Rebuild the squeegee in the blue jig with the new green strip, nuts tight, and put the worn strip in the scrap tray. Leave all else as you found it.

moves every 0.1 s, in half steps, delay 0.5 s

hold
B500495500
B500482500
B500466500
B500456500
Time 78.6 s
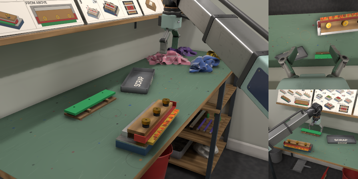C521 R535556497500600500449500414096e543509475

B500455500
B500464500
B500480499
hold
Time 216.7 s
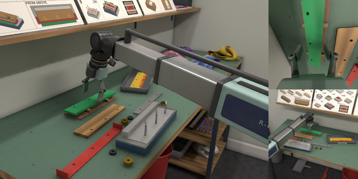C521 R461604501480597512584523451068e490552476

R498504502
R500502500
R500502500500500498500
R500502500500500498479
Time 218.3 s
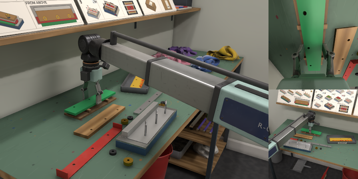C521 R460609501500600500586500449055e478555484

R504464497515500525500
R505446497513500524500
R513428491509500516500
R523420483505498507500
R546426466500496498500
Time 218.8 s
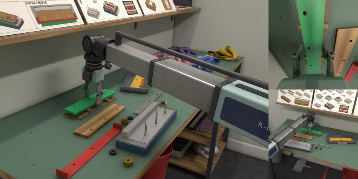C521 R461608501491599505586511450055e483554480

R569438447496496493500
R589460433494496489500
R599478423494498489500
R602492420493498487500
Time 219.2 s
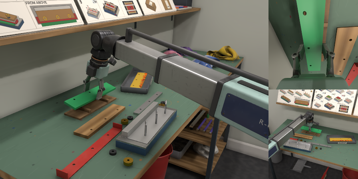C521 R462600500477597513583526451055e492549475

R602496420493496487500
R602498420493496487500
R603500422493496487500
R602500420494498489500
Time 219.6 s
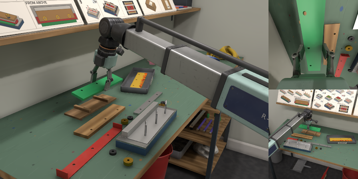C521 R472589493479597512585524453055e500539468

R602500420494498489500
R604500420493498487500
R603502422493496487500
R597506425491496487500
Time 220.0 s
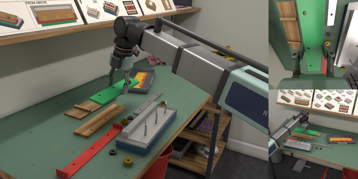C521 R487588481485599509587517453055e514538457

R589510433494496489500
R567514448494498491500
R544516465
R521512484
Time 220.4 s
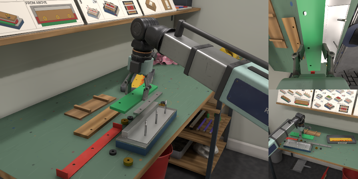C521 R507588465493600504589509454055e528538445

R509506494
hold
hold
hold
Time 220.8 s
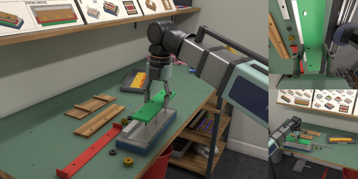C521 R523590454499600501590501456055e539540435

R500500500
R500502500
R500506500
R500508500
R500510500
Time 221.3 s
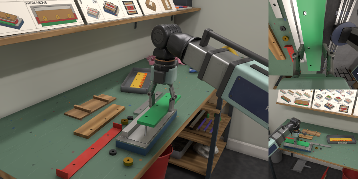C521 R526591452500600500590500456055e541541433

R500512500
R500512500
R500514500
R500512500
R500512498
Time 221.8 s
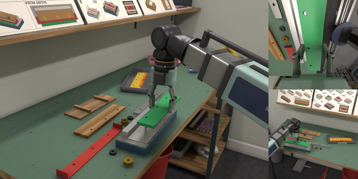C521 R526592452500600500590500456055e541542433

R500512498
R500512500
R500512500
R500512500
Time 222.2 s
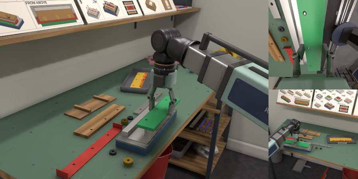C521 R526595452500600500590500456055e541544433

R500512500
R500512500
R500512500
R500512500
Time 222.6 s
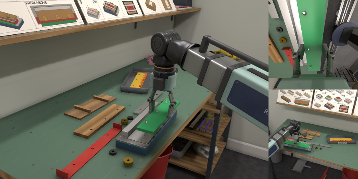C521 R526597451500600500590500456055e541546433

R500512500
R500512500
R500512500
R500512500
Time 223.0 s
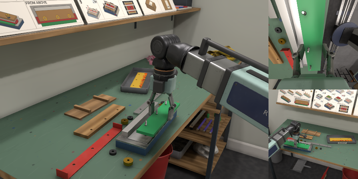C521 R526599451500600500590500456055e541548433

R500512500
R500512500
R500512500
R500512500
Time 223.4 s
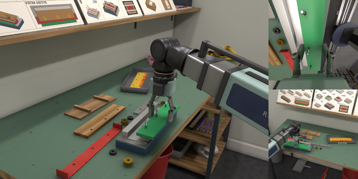C521 R526602451500600500590500456055e541550433

R500510500
R500508500
R500506500500500500510
hold
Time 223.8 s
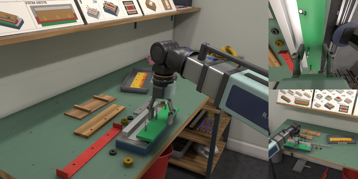C521 R526604451500600500590500456055e541551433

hold
hold
hold
hold
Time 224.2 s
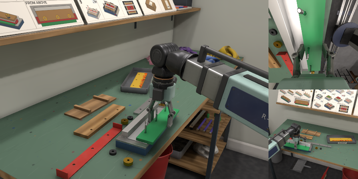C521 R526606451500600500590500456055e541553433

R500486500
R500472500
R500452500
R500442500
R500434500
R498434498
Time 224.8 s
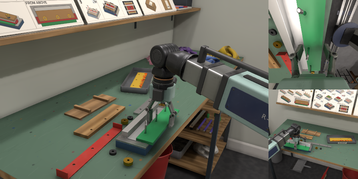C521 R526606451500600500590500456065e541553433

R484446491
R466460482500500500496
R438474467
R416486456500500500494
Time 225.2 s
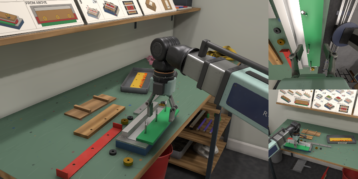C521 R526599451500600500590500456065e541548433

R398494447
R391498442500500500497
R388500441
R388502441500500502496
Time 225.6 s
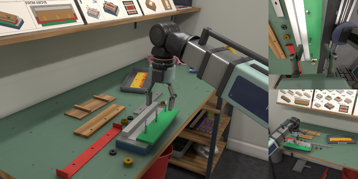C521 R523590450500600500590500456063e539540432

R388506441
R391514442498500500497
R397534445498500500500
R407554451
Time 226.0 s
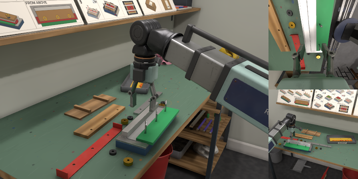C521 R507588442500600500590500456054e525538426

R429576461
R452584475
R477574486
R489556494
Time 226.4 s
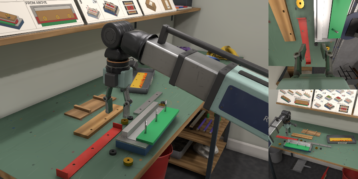C521 R491588433500600501590500456047e508538418

R498530498
R500514500
hold
R500500500
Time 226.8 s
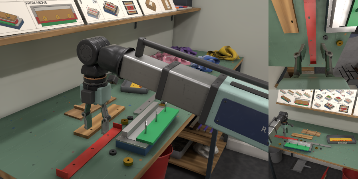C521 R475600425501600500590499456047e496548413

hold
hold
hold
R500514500
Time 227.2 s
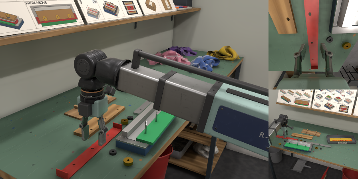C521 R473607424500600500590500456047e495554412

R500528500
R500538500
R500536500
R500524500
R500514500
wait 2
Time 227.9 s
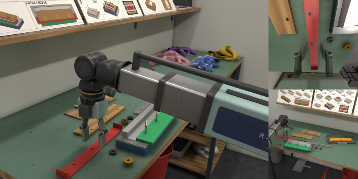C521 R473609424500600500590500456047e495555412

R500500500500500500481
hold
hold
hold
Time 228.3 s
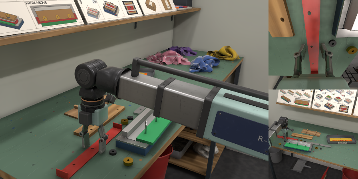C521 R473614424500600500590500456047e495559412

hold
hold
hold
hold
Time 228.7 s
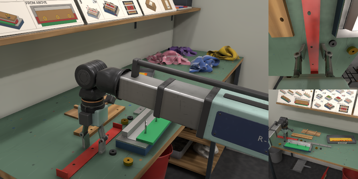C521 R473614424500600500590500456039e495560412

R500494500
R500488500
R500476500
R500464500
R502438502
R511414506
R532398518
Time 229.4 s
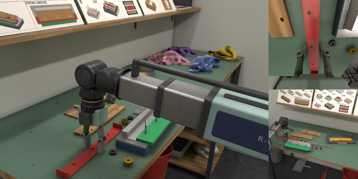C521 R473614424500600500590500456037e495559412

R555398530
R582420545
R601448557
R615474565
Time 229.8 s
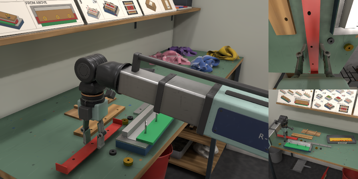C521 R473608424500600500590500456037e495555412

R620490568
R620498568
R620500568
R617504564
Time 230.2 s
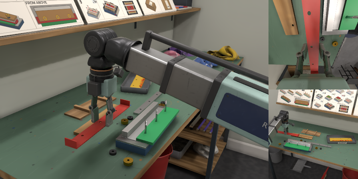C521 R481591428500600500590500456037e502540416

R608508560
R583516547
R555518532
R530514516
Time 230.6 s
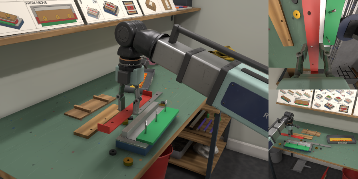C521 R499588438499600499590500456037e520538425

hold
hold
hold
hold
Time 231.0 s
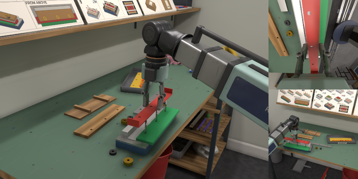C521 R518589449499600499590500456037e536539433

R498500500
R498502500
R500506500
R500510500
R500512500
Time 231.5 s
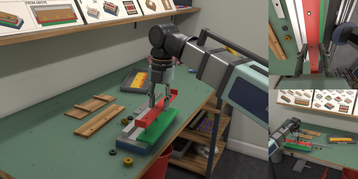C521 R524591452500600500590500456037e539541434

R500512500
R500512500
R500512500
R500514500
R500512500
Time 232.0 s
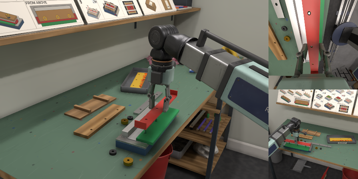C521 R524593452500600500590500456037e539542434

R500512500
R500512500
R500514500
R500514500
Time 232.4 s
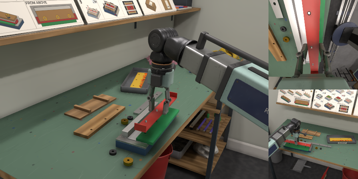C521 R524595452500600500590500456037e539544434

R500512500
R500512500
R500512500
R500512500
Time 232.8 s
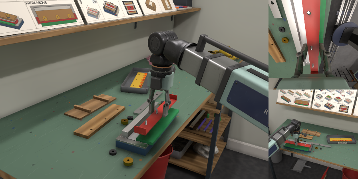C521 R524597452500600500590500456037e539546434

R500512500
R500512500
R500512500
R500512500
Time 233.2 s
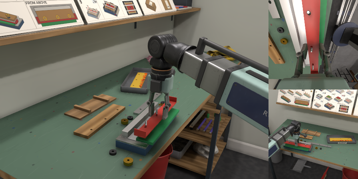C521 R524599452500600500590500456037e539548434

R500512500
hold
R500506500500500500510
hold
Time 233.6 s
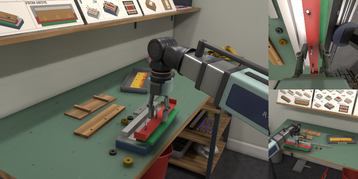C521 R524601452500600500590500456037e539549434

hold
hold
hold
hold
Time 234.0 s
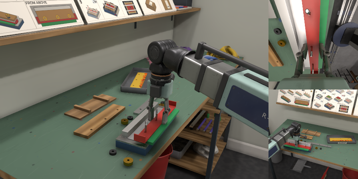C521 R523604452500600500590500456037e539551434

R500490500
R500478500
R500460500
R500450500
R500444500
R500444502
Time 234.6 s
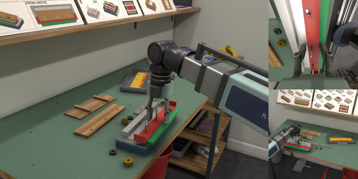C521 R523604452500600500590500456047e539551434

R500452518
R498462539500500500497
R496474572
R495484599
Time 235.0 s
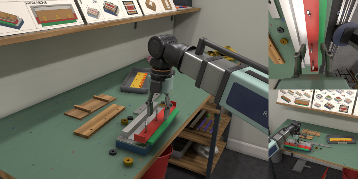C521 R523598452500600500590500456047e539547434

R493494620
R493498628500500500497
R493500628
R493502628
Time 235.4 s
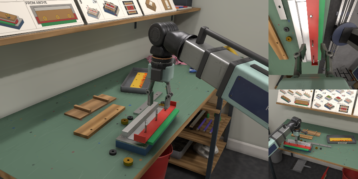C521 R523590455500600500590500456047e539540437

R493506628
R493512628502500500495
R494528622
R494548611
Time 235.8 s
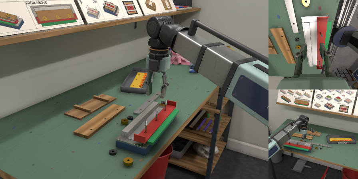C521 R522588474500600499590500456041e536537454

R495572587
R498584560
R498576531
R499556515
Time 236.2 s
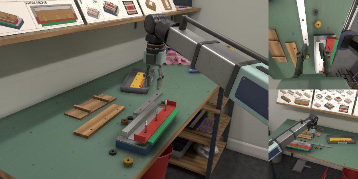C521 R521589496500600499590500456036e534537475

R501530506
R500514502
hold
hold
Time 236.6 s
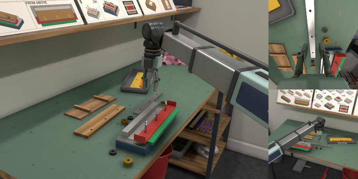C521 R520599512500600500590500456036e532546491

hold
hold
hold
R500514500
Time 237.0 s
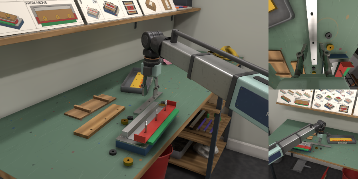C521 R520606514500600500590500456036e532552492

R500528500
R500538500
R500536500
R500526500
hold
R500504500
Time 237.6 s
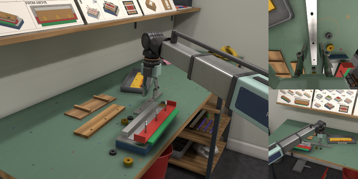C521 R520607514500600500590500456036e532553492

hold
R500500500500500500482
hold
hold
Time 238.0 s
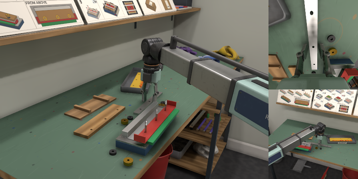C521 R520613514500600500590500456036e532558492

hold
hold
R500500500500500500491
hold
hold
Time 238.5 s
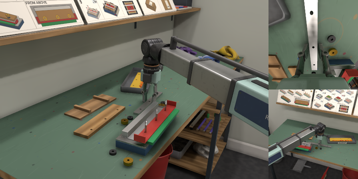C521 R520613514500600500590500456026e532559492

R500494500
R500484500
R500472500
R500458498
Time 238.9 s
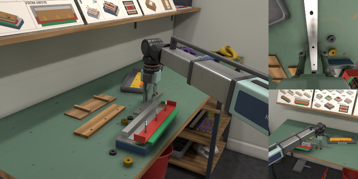C521 R520613514500600500590500456026e532559492

R501440496
R500422488
R502408469
R502406447
R504420420
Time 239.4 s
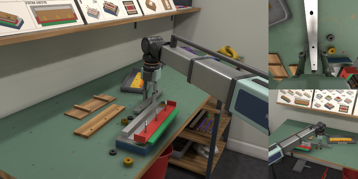C521 R520611514500600500590500456026e532557492

R504442399
R504470385
R504486379
R504496377
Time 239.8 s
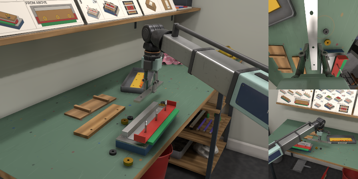C521 R520597511500600500590500456026e532546490

R504498375
R505500374
R506502376
R505504383
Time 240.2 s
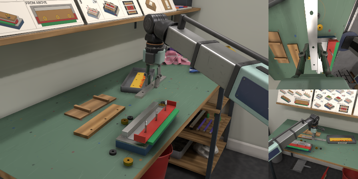C521 R521588494500600501590500456026e534537475

R504508395
R502512420
R502516449
R501512473
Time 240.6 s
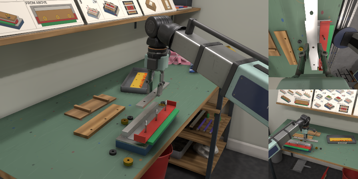C521 R522588472500600501590500456026e536537455

hold
hold
hold
hold
